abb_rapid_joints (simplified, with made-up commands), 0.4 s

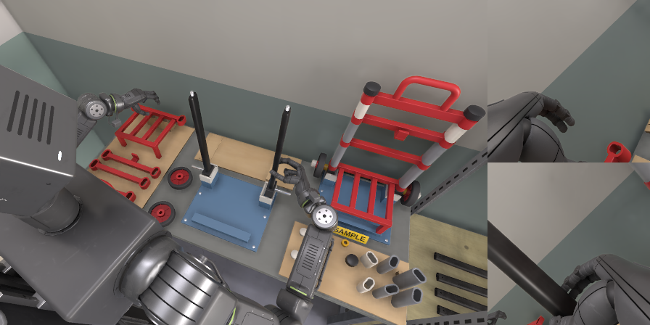R joints 5 35 -1 101 114 -55 18, 484 -179 239, -14 99 -3, 99 14 -1, 26, tips 13 19 105, 20 56 105, 5 57 105, -9 36 47, -18 35 43. L joints -12 41 20 123 58 -48 -10, 486 343 208, 49 -12 -87, -83 26 -50, 45, tips 12 -10 104, 19 -67 105, 5 -68 105, -8 -34 56, -18 -33 50. Torso joints 694. Base. Camera 71 -330 890, 47 31 -83, 54 -84 0
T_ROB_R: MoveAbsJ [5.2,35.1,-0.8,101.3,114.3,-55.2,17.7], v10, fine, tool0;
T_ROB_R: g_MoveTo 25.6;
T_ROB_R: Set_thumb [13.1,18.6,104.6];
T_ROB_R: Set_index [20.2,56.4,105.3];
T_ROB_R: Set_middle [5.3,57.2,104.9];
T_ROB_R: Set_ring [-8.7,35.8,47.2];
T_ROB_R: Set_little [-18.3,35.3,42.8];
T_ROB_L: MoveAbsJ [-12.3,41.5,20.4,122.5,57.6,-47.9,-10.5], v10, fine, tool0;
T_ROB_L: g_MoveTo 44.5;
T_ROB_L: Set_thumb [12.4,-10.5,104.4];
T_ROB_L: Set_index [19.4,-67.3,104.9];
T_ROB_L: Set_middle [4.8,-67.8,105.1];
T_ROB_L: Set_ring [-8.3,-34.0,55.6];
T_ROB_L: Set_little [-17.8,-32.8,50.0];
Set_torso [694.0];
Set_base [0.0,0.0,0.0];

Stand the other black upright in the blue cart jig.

T_ROB_R: MoveAbsJ [4.9,34.4,-0.9,100.1,114.4,-55.7,16.2], v20, fine, tool0;
T_ROB_R: g_MoveTo 10.8;
T_ROB_R: Set_thumb [15.7,38.5,99.5];
T_ROB_R: Set_index [18.8,46.1,102.6];
T_ROB_R: Set_middle [5.3,48.6,102.2];
T_ROB_R: Set_ring [-9.0,35.2,47.0];
T_ROB_R: Set_little [-18.0,35.3,42.7];
T_ROB_L: g_MoveTo 44.3;
T_ROB_L: Set_thumb [12.5,-9.9,104.4];
T_ROB_L: Set_index [19.4,-66.9,104.9];
T_ROB_L: Set_ring [-8.3,-34.1,55.6];
T_ROB_L: Set_little [-17.6,-32.7,50.0];
Set_base [-0.2,0.2,0.0];
